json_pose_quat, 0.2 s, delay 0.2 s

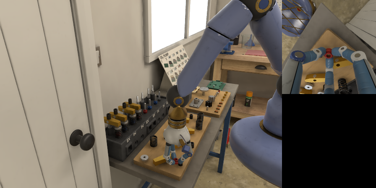R 375 237 59, 0 -1 -100, 98 19 0, 13, tips 0 -16 146, 13 8 145, -11 8 145. Base. Camera 141 823 594, 49 -77 -40, -85 -52 -3
{"arm": {"position": [0.375, 0.237, 0.059], "rotation": [0.004, 0.636, 0.771, -0.002], "gripper": 0.013, "thumb": [0.000, -0.016, 0.146], "index": [0.013, 0.008, 0.145], "middle": [-0.011, 0.008, 0.145]}, "base": [0.000, 0.000, 0.000]}

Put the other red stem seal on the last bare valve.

{"arm": {"position": [0.427, 0.163, 0.095], "rotation": [0.004, 0.639, 0.769, -0.002], "gripper": 0.000, "thumb": [0.000, 0.001, 0.137], "index": [-0.005, -0.004, 0.133], "middle": [0.005, -0.005, 0.134]}}
